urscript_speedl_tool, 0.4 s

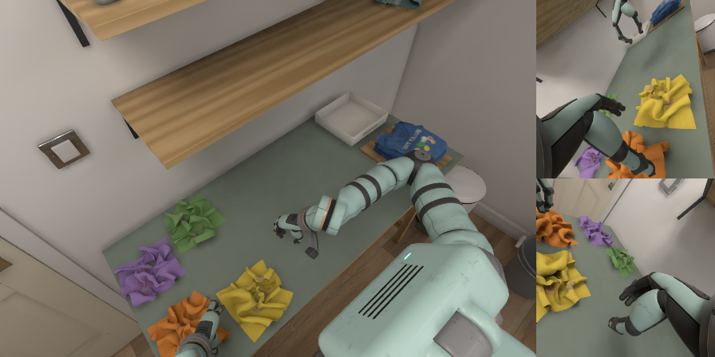R 5 758 393, 0 100 0, -85 0 53, 30, tips 13 18 104, 18 61 105, 4 61 105. L -177 798 174, 1 100 9, -4 9 -100, 81, tips 13 10 103, 18 -90 104, 4 -90 105. Base. Camera 1720, -5 78 62, 100 7 0

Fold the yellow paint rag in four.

speedl(in_tool([0.000, 0.000, 0.000, 0.00, 0.00, 0.00]), a=5) # right
rq_move(158) # right
set_thumb([0.000, 0.000, 0.000]) # right
set_index([0.000, 0.000, 0.000]) # right
set_middle([0.000, 0.000, 0.000]) # right
speedl(in_tool([0.000, 0.000, 0.000, 0.00, 0.00, 0.00]), a=5) # left
rq_move(0) # left
set_thumb([0.000, 0.000, 0.000]) # left
set_index([0.000, 0.000, 0.000]) # left
set_middle([0.000, 0.000, 0.000]) # left
set_base([-0.005, 0.067, 0.000])
